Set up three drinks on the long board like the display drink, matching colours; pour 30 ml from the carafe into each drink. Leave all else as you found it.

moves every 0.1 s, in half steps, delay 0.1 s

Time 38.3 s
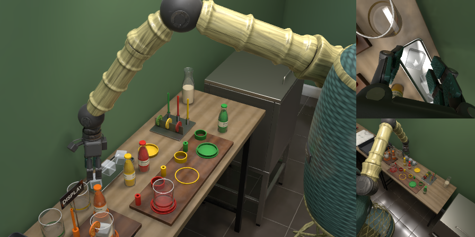C535 R424758537492600498472500596058e501605527

R502504499
hold
hold
hold
hold
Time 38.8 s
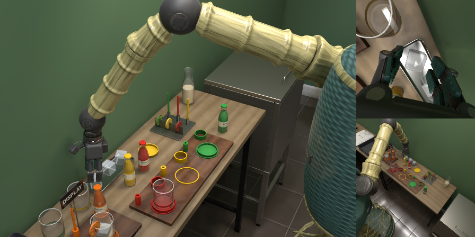C535 R424758537491600498472500596058e501605527

hold
R500500500
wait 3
R502502503497500507500
R505506504496498512500
R505514504496498512500
R504520502497500507500
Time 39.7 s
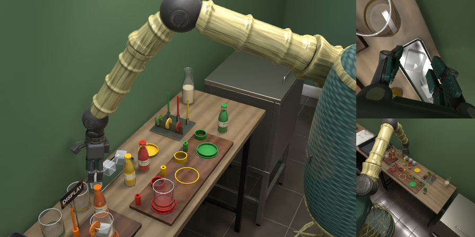C535 R425759538486599496471500596058e502605532

R500518500
R499508498499500503500
R500502500
R502500499500500500500
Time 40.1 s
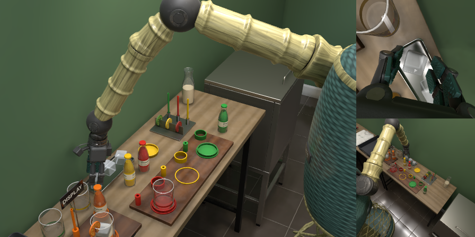C535 R425763538483598495471500596058e501606534

R500500500
R500500500500500500477
R500500500
hold
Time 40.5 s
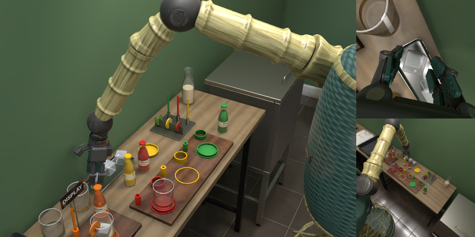C535 R425763538483598495471500596044e501606534

hold
hold
hold
R502476499500500500490
R502446499
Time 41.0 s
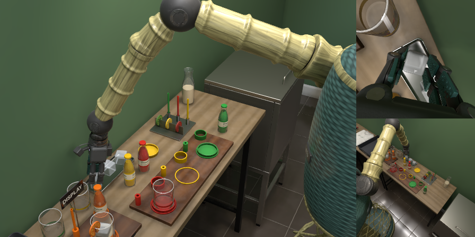C535 R425762538483598495471500596041e502605534

R509418496e526434482
R524404489e536418478
R545406477500502500500
R566422470499504498500
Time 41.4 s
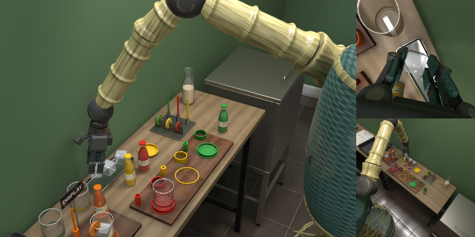C535 R428745537483598495471500596041e509588531

R585444464501504497500
R594462460501504497500
R598472455500504500500
R599474457499504498500
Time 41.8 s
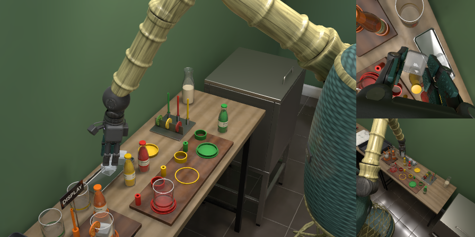C535 R447733529483598496474500597041e520572525

R600474459499506498500
R601474456499506498500
R601476456
R598480455501504497500
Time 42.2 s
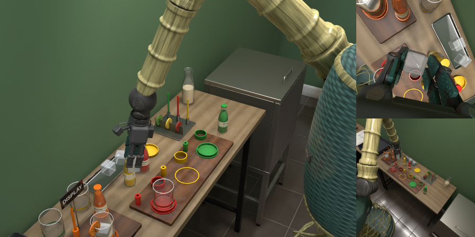C535 R468728520482598496478500598041e529560520

R593500459
R580524465499504498500
R550542478
R520546491
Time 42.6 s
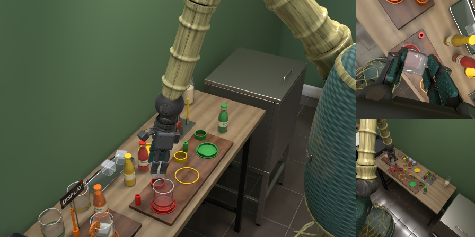C535 R487729512483598497481500598041e531559517

R506530498
R502510499
hold
hold
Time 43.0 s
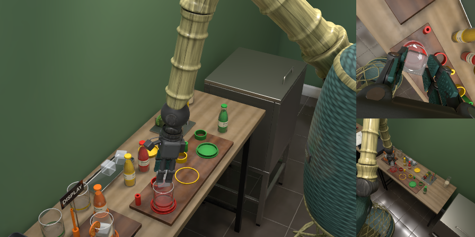C535 R488735511483599496481500598041e528562518

R500516500
R499536503
R501542502
R500536500
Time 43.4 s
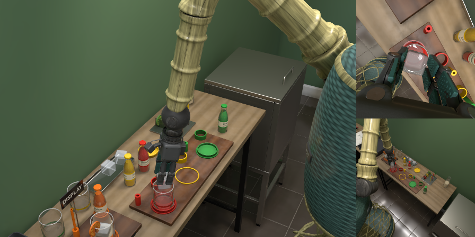C535 R488740512484599496481500598041e524567520

R502522499
hold
hold
hold
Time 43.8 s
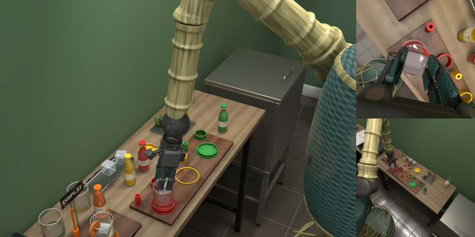C535 R489744512483599496481500598041e522569520

R500498500500500500513
hold
hold
hold
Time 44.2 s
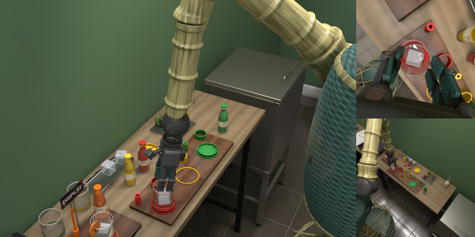C535 R489744512483599496481500598054e522569520

R500488500
R499466503
R496448519500500500540
R490438546501500497540
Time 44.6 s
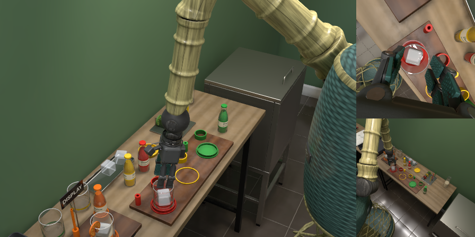C535 R488737513483599497481500598054e526564521

R483452572501502494540
R477478591503500493534
R474496600503500493500
R473504603503500493500
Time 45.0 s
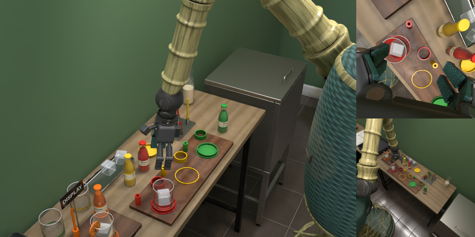C535 R484731531488599497481500598102e530560530

R475504602503500493500e490516550
R477502602503500493500e491516544
R476502601503500493500e491518544
R474504600503500493500e490520546
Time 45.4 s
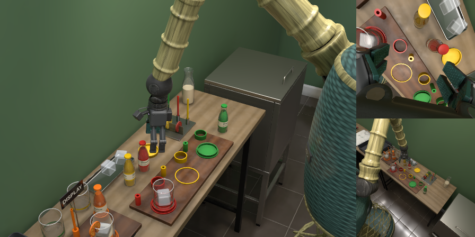C535 R478732554493600498481500598102e528564542

R474504600501500494500e489524544
R476504601503502493500e489526541
R479516597503502493500e483536543
R478534589503500493500
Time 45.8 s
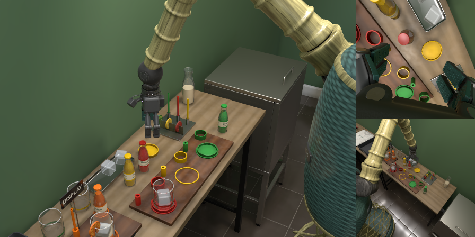C535 R473733575498600499482501598102e526570553

R481558576
R486580551
R495594525
R500598507
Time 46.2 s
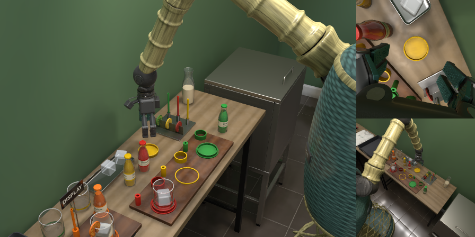C535 R470750588500600499482501598102e518585562

R499588498
R499570496
R501542497
R503516498
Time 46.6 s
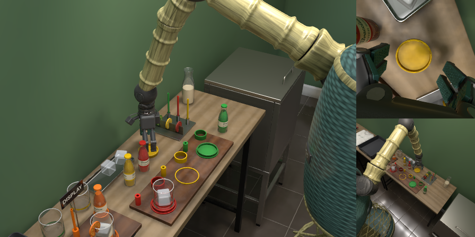C535 R469765588500600500482500598102e513597565

hold
hold
hold
hold
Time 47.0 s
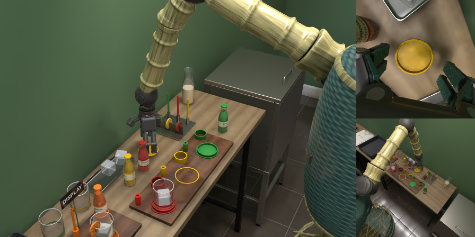C535 R470765588500600500482500598102e513597566

R499510498
R498520494
R498524494502500499500
R497522495
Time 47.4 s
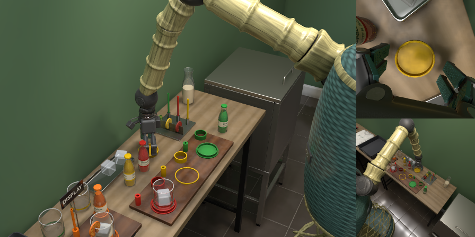C535 R469769587500600500482500598102e511600565

R498514497
R501508497
hold
R500500500
